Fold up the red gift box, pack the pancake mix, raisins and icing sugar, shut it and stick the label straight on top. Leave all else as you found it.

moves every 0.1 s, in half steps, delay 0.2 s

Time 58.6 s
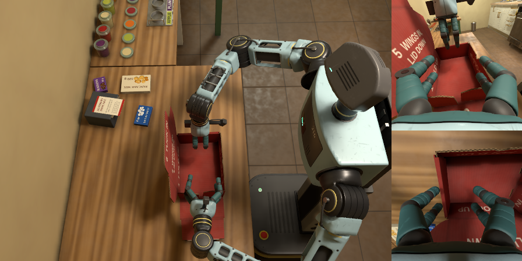C562 R500801404500600500501500400061t518461631i519538631m481538631r481462631e537760470 L502797359503523597598518492079t518548631i519453631m481453631r481548631e572780278

R507618474t500481500i500522500m500522500r500478500 L507478429475538572500
R504608491 L502482433474538570500
R502586500t501489499r500488499 L498488435474538570500
R502562502 L494492436474538570500
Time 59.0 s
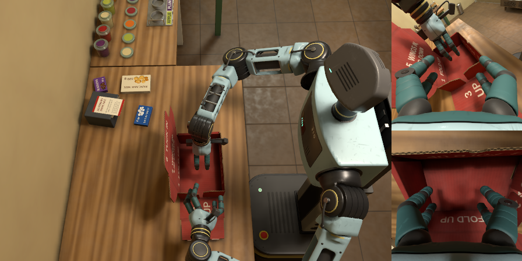C562 R501816393500600501501501400102t518441632i519559632m481558632r481441632e536766461 L504793346511541591577554466079t518548631i519453631m481453631r481548631e571772272

R502544502 L492498436474538570500
R503534504 L492504436474538570500
R503526504 L495514438474536568500i500502500m500501500r500498500
R503526504 L491536441477534563500i500501500m500500499r500499500
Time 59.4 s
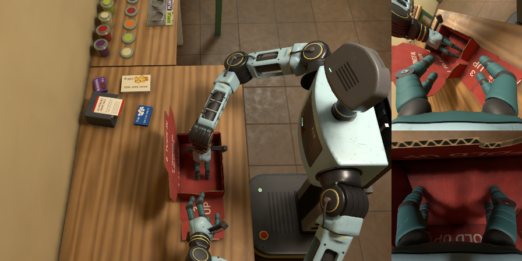C562 R501825392500600500501500400112t519434631i519566631m481566631r481434631e537768460 L503792335509558581543571445079t518548631i519453631m481453631r481548631e572768270

Rt499501501 L488564445480528555500i500501500m500500499
L484600460487520537500i500499500m500499500
Rr500502501 L485624474
Rt500502501 L490602490
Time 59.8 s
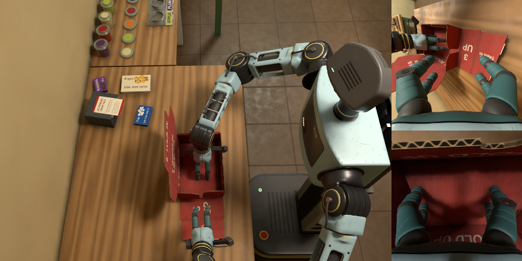C562 R501825392499600500501500400112t519433631i519566631m481566631r481433631e537769460 L502799325501569572507572431078t518548631i519453631m481453631r481547631e575768268

L493562497
Rt500503501 Lm500501500
Rr500503501
hold
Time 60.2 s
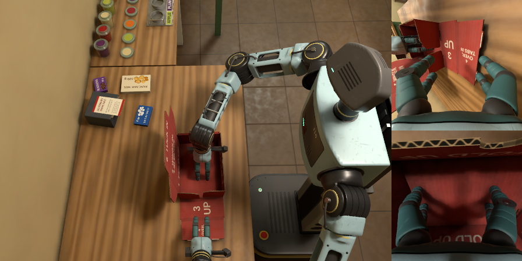C562 R501825392499600500501500400112t519433631i519566631m481566631r481433631e537769460 L500814322499570571500571430079t518548631i519453631m481452631r481547631e575772270

Ri500499500
hold
Rt499503501
Ri500499501r500503502 L495498505
Rt500504502
Rt500504502
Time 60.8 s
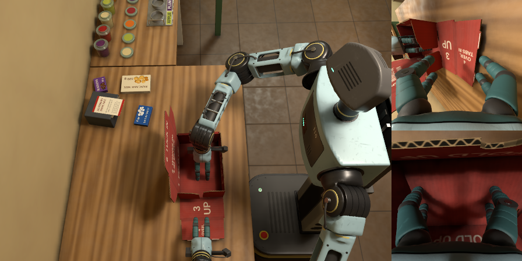C562 R501825392499600500501500400112t518433631i519566630m481566631r481433631e537769460 L500814322499571571501571429079t518548631i519453631m481453631r481547631e575772270

Rr500504502
hold
Rr500504501
Ri500498501
L500504502t500502500i500497500m500497500r500503500
L507516505504498499500
Rt499504501 L510522508508496499500e513502495
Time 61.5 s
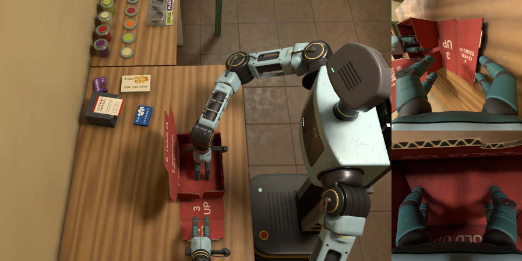C562 R501825392499600500501500400112t519433631i519567631m481566631r481434631e537769460 L500814323499571571501571429080t518548631i519452631m481453631r481547631e575772270

L508518513512496500500
Rm500499501r500504502 L505510515516498499500
Rt500505502 L502500520522498500500
Ri500497501 L499494527531500500500
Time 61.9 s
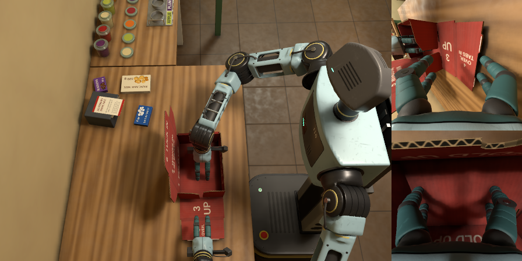C562 R501825392499600500501500400112t518434631i519567631m481567631r481434631e537769460 L501817324498567575502575433083t518549631i519450631m481450631r481549631e577773270

L497492539539500501500t500501500
L497492549539500501500
Rm500498500 L497492562531500500500
L498494565520500500500
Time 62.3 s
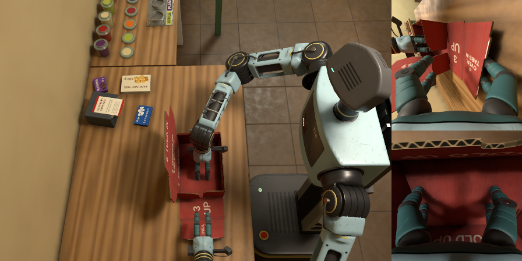C562 R501825392499600500501500400112t519434631i519566631m481567631r481433631e537769460 L501815330497552585502585448084t518550631i519450631m481450631r481550631e577777273

Rr500505501 L498490564514500499500
Ri500497502r500505502 L498484553508500500500
L498478545
Rm500498501 L499470537506500501500t500501500i500499500m500499500r500500501
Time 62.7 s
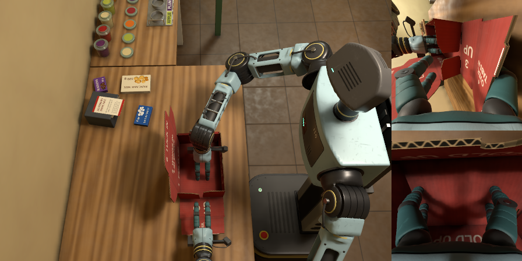C562 R501825392499600500501500400112t519434631i519567631m481566631r481433631e537769460 L501814338497544590502590456084t518550631i519450631m481450631r481551631e577780276

L498460533514500501500r500500501
Rt500505503r500506502 L499454529525500501500t500502500i500497500m500497500r500501501
L500450531533500500500i500498500
Ri500496502 L498452533536500499500i500498500
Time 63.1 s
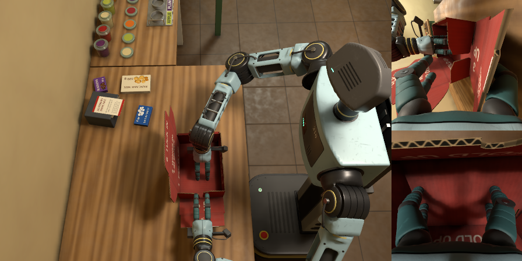C562 R501825392500600500501500400112t519434631i519567631m481566631r481433631e537769460 L501808344497538593501593462088t518553631i519449631m481449631r481554631e576782277

Ri500496501m500498501 L498460535539500501500
L498472535541500501500r500497501
Rt500506502m500498502 L498482533543500500500t500498500
Rt500506501 L500490531539500501500i500502500m500503500e499528537
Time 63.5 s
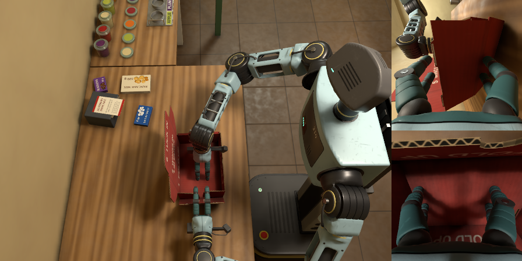C562 R501825392500600500501500400112t519433632i519566631m481566631r481434631e537769460 L501801349497518598501598482091t518554631i519448631m481448631r481555631e577786281

L498500523527500501500t500495501i500508501m500509501r500491501
L498506513t500492501i500513501m500513501r500486501
Rt499506502m500497501 L499510506t500491501i500513501m500513501r500485501
Ri500495502 L499510504t500491500i500512500m500513500r500484501
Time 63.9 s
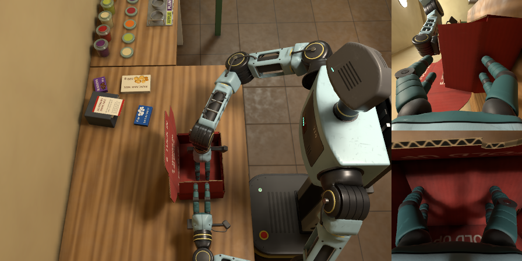C562 R501825392499600500501500400112t519434631i519567631m481567631r481434631e537769460 L500799353497502600500600498083t518551631i519452632m481452631r481553631e577789286

L499510504t500491500i500511499m500511499r500484500
Rm500497501 L499510506t500490499i500510498m500511498r500483499
L499510506t500492499m500506499r500484499
L499510506498502500500i500503499m500502499r500488499
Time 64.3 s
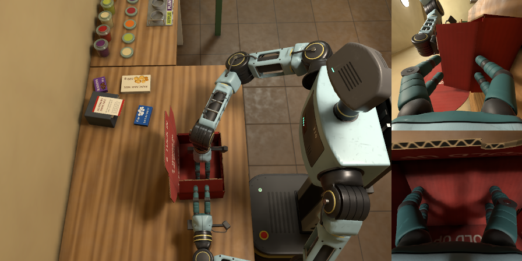C562 R501825392499600500501500400112t518434631i519567631m481567631r481434631e537769460 L500801352496501600500600499055t518538632i519467631m481468631r481541632e577790287

L500510508494502499500t500501500i500497500m500496500r500495500
Rm500496501 L500510510486502499500t500507500i500490500m500489500r500504500
Ri500495502 L499512516473500499500t500508500i500488500m500487500r500508500
L500514520461500499500t500506500i500490500m500490500r500510500
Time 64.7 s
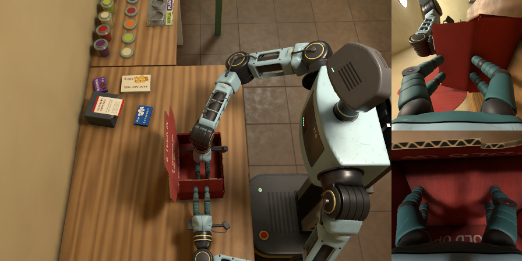C562 R501825392499600500501500400112t518434631i519567631m481567631r481434631e537769460 L500803353496504600500600496053t518537631i519467631m481467631r481534631e576790287

L498512523455500498500r500511500
Rt500506503 L498512523451500499500t500502500r500510500
Rr500506503 L498510521451500499500
Ri500494503 L498508521451500499500
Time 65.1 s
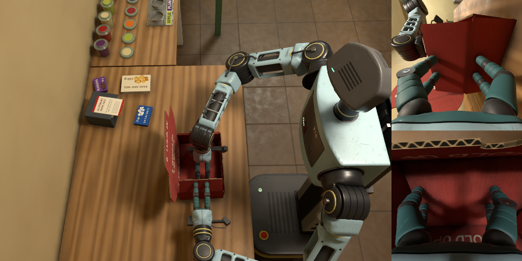C562 R501825392499600500501500400112t518434631i519567631m481566631r481434631e537769460 L500805356497526596501596474068t518542631i519458631m481457631r481544631e575786283

L499508518451500499500r500499500
R501526504500500500500r500507502 L499508518451500499500t500498500i500503500m500503500r500497500
L499510516451500499500t500494500i500509500m500509500r500491501
Ri500494502m500496502 L497512515451500499500t500491500i500514500m500515500r500486501
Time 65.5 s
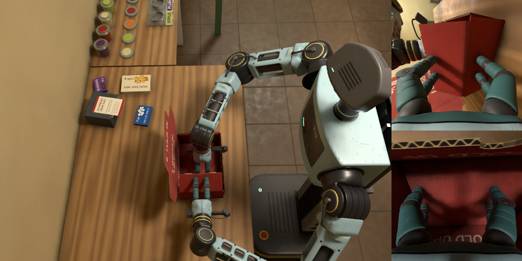C562 R501825392499600500501500400112t519434631i519566631m481566631r481434631e537768460 L500807359497551586502586449070t518543631i519457631m481456631r481546630e571781280

L496514513451500499500t500494500i500510500m500510500r500491500
L496516513451500499500t500493500i500509500m500509500r500491500
Rt500507502 L496516513453500501500t500493499i500508499m500508499r500491499
L496516511453498501500t500493499i500509499m500508499r500491499
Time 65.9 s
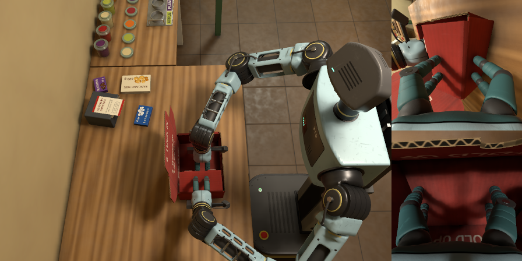C562 R501825392499600500501500400112t519434631i519566631m481566631r481434631e537768460 L501809360498572570502570428055t518536631i519465631m481465631r481537631e564777280

L496516509455498500500t500494499i500509499m500508499r500492499
L495516507461500499500
L497512507473500499500t500498501i500504500m500503500r500497500
L497508505t500501501i500501500m500499500r500500501
